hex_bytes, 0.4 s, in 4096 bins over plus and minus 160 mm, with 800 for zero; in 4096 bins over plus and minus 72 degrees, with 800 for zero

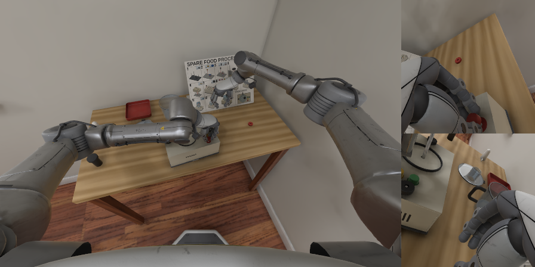R 107 534 608, 0 100 0, -100 0 -3, 26, tips 15 29 134, 25 71 135, 7 71 135, -11 43 71. L 37 552 411, 0 100 1, -84 1 -54, 11, tips 16 -35 135, 26 -62 136, 7 -63 135, -11 -47 60. Base. Head 0 52. Camera 686, 0 79 62, 100 0 0

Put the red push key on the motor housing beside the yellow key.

800800800800800800C078008008008008008008008008008008008007F580B80B800800800FFF80080080C8077F4806800800800800800800800800800800800
